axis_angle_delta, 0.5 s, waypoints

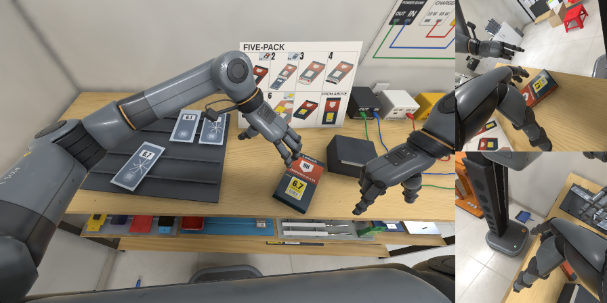R 258 -365 134, -32 -18 -93, 0 98 -19, 70, tips 17 -13 122, 29 105 124, 6 43 75, -13 40 67. L 421 -129 143, 11 -9 -99, 61 79 -1, 96, tips 17 28 115, 31 -121 115, 6 -122 115, -20 -122 112. Base. Head -4 53. Camera 124 -6 534, 60 -4 -80, -7 -100 0

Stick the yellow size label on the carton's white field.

done
